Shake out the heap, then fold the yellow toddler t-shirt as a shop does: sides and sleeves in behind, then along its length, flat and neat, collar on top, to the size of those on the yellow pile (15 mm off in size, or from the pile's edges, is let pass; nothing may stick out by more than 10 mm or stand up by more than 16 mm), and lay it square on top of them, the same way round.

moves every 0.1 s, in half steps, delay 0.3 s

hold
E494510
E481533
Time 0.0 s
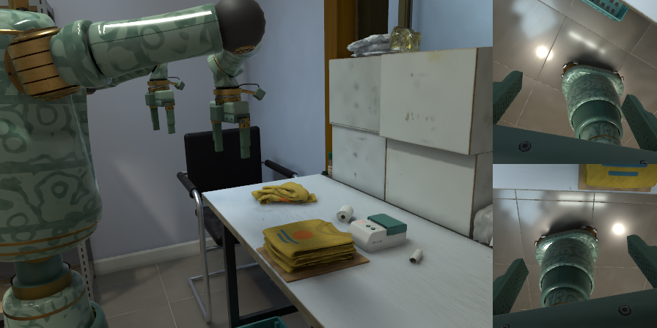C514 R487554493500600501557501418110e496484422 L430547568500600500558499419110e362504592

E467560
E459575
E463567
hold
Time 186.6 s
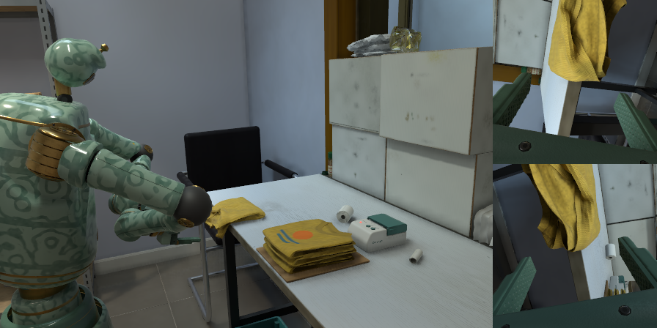C514 R458618536584520551517402510096e463576463 L445618569596520519480598496096e392578627

R493516502505500491500e482524497 L497516492502500490500
R497508501 L499508497
L500502500501500498500
L500500500
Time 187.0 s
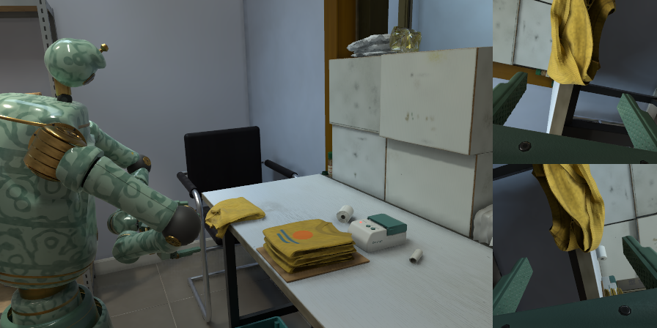C514 R456624536586505552504400503100e456588463 L444624566598505519495600499100e390587621

hold
hold
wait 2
R502500501 L502498501
hold
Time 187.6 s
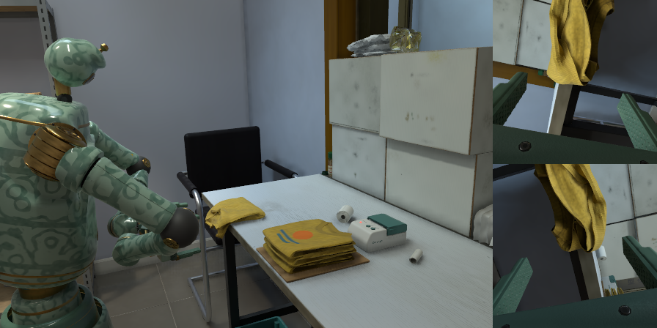C514 R456625536586504552503400502100e455589463 L444625566598503519497600499100e390589619

hold
R498498499
hold
R498504499e489522479 L498506499e480518507
R500520500e468564443 L498520499499500502500e437556514
R500536500e447600420 L500536500e402590516
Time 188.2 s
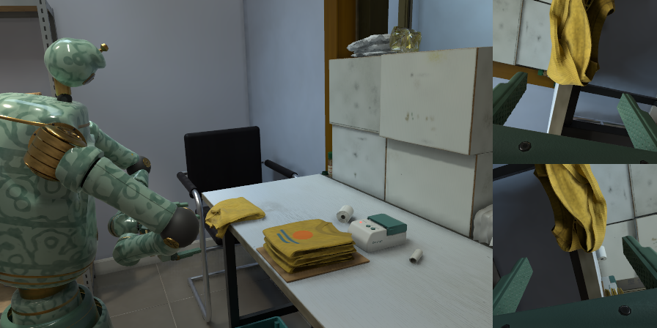C514 R456625536586504552503400502100e455589463 L444625566598503519497600499100e390588620

R500546500e432610420 L499544502e393602506
R500548500501498498500e422606430 L499548502e396598492
R498542499501498496500e418596441 L499544502e402588482
R499530497e416584451 L499532502501500496500e409578476
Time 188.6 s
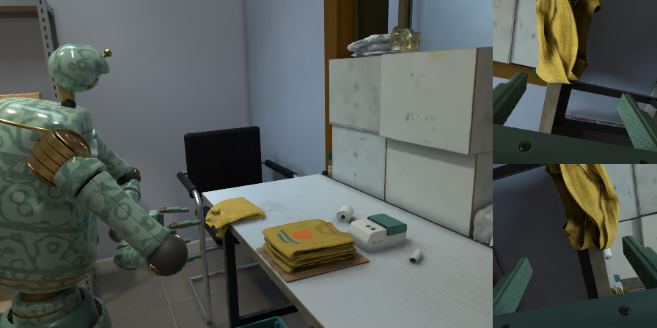C514 R456631536586505551505400502100e449601453 L445631566598505520495600498100e379599621

R499514497501498496500e415570459 Le415564470
Re433540472 L497500501501500496500e435536473
Le469510486
R500498500501500498500
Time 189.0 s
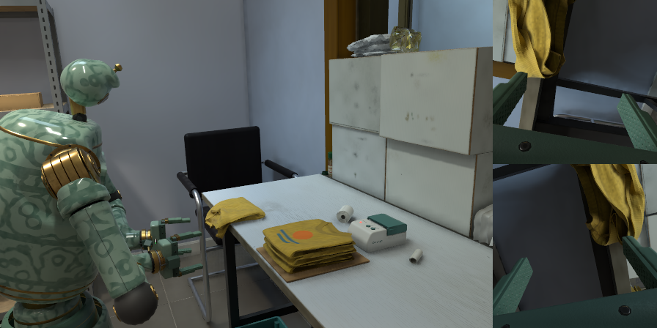C514 R456640536586505551504400502100e432622441 L445640566598505520496600498100e358618618

hold
R500500500
R500498500501500498497 L500498500501500498497
R499498502502500494500 L503498499502500494497
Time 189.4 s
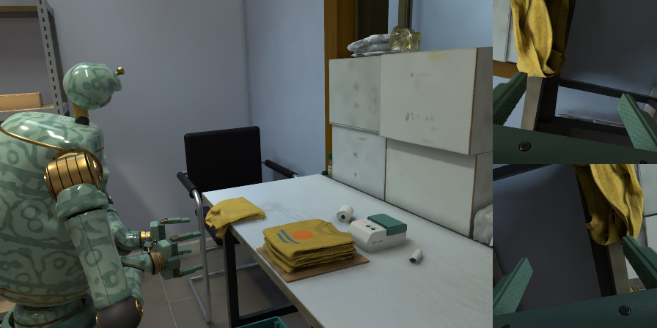C514 R456640536586503552503400502100e423627437 L444640566598503520497600499100e350623615

R503496503504500489500 L504496500504500491500
R507494505506500483500 L506494500506500485500
R509492505508500479497 L509492504510500478497
R510492506510500474500 L511492504513500473500
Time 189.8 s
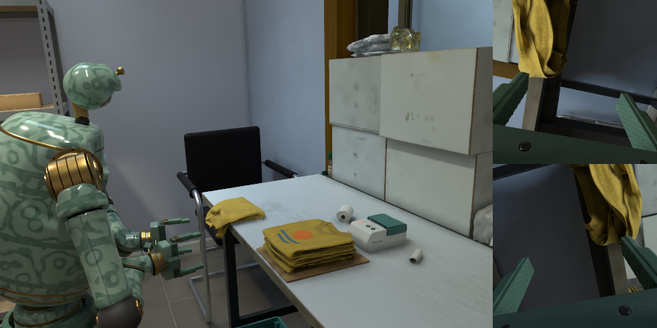C514 R456639537586500552500400500097e423627438 L445639566598500520500600500097e350623614

R512490509511500470500 L514490503512500468500
R512488509513500466500 L515488501513500466500
R512488509513500466496 L514488503513500466496
R512490509513500466500 L514488503513502466500
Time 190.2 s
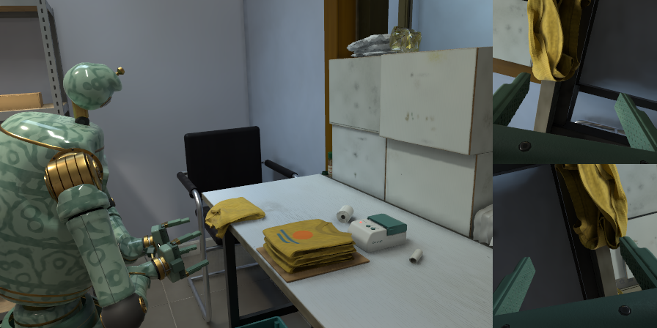C514 R458638538584482551483402494094e425628440 L447638567597482519517598507094e352624613

R514490509515500467500 L514488503513502466500
R514490509514500469500 L514490503512500468500
R514490509511502470495 L516492502511500470495
R518492509511502472500 L518494503511500472500
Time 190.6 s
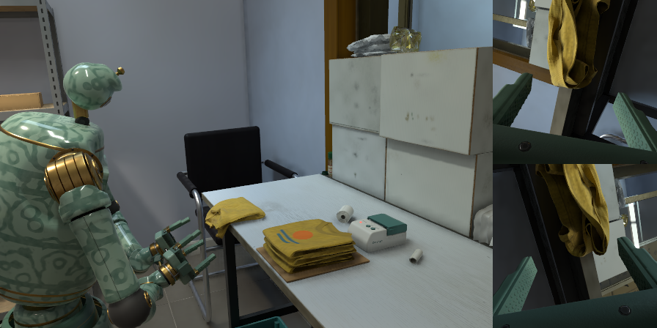C514 R461635540576456548459410484090e426629447 L450635568589457515541590516090e358626609

R520494510510500474500 L521494506510500474500
R522494509509500476500 L522494509510500474500
R521494508509500478495 L521494508509500478495
R517496506506500483500 L516496504506498483500
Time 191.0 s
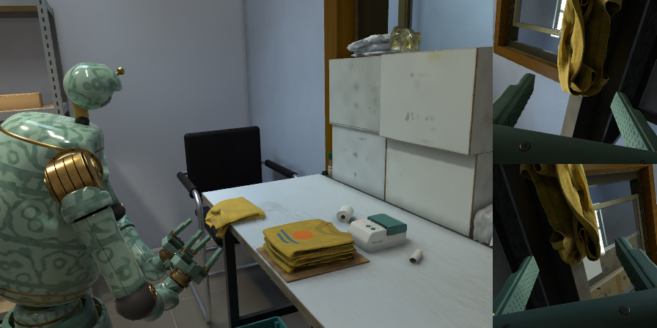C514 R464634542564436543440424477085e427630456 L454634568577437510560577523085e365628604

R509496504504500491500 L509496504504498489500
R504498501501502496500
hold
hold
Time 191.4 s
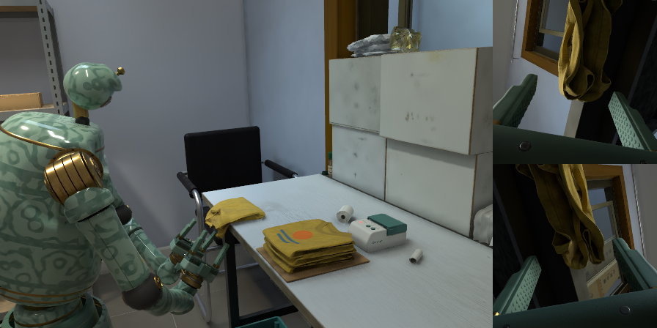C514 R468632544553425539429435472080e428629465 L458633570566425507571565528080e372629598

hold
R500496500 L507498503
R500492500499498502500 L515496506500500500503
R502490501 L521492508
R502486501499500502500 L521488508
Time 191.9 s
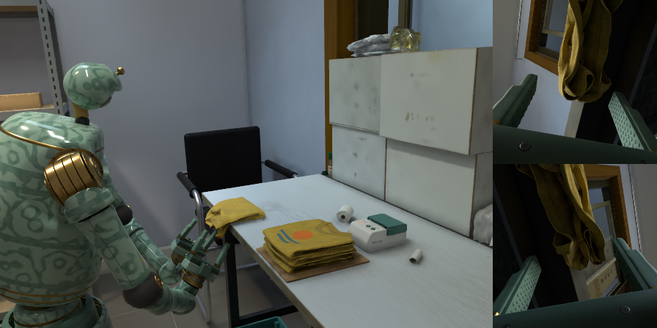C514 R468632544553425539428436473080e428629466 L458632570565425507571564528080e374629597

R500482500499500502500 L515482506
R498480499499500502500 L506478502499502502497
R498478499499500502500 L500476500
R498478499499500502496 L500478500500500500496
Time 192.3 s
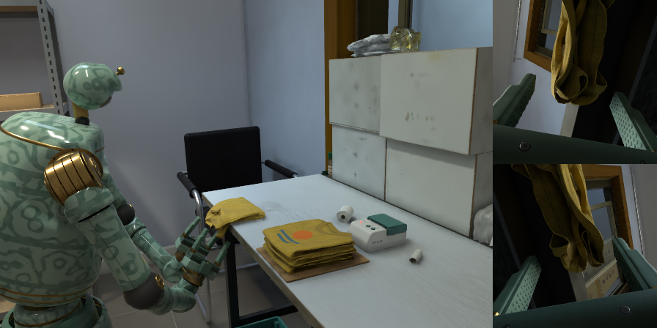C514 R469630544554426539429435473080e429629464 L462631572565425507571564528083e376629598

R498482499499500502500 L496482499
R498486499499500502493e513494488 L493488497501500498496
R498488499499500504500e512494490 L489492496
R498492499499500504496 L489492496500500500496
